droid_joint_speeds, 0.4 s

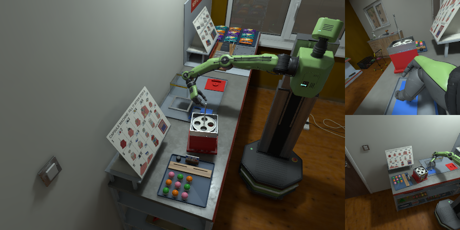R joints -46 81 34 94 114, 226 -594 124, 1 76 -64, 100 0 2, 29, tips 15 17 124, 15 77 125, 6 43 75, -10 40 66. Torso joints 674. Base. Camera 1530 -308 1210, -69 -28 -67, -36 93 -2

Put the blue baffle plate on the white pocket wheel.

[0.00, 0.00, 0.01, -0.01, -0.01, 0.70, 0.000, 0.000, 0.000, 0.000, 0.000, 0.000, 0.000, 0.000, 0.000, 0.000, 0.000, 0.000, -0.099, 0.000, 0.000, 0.000]
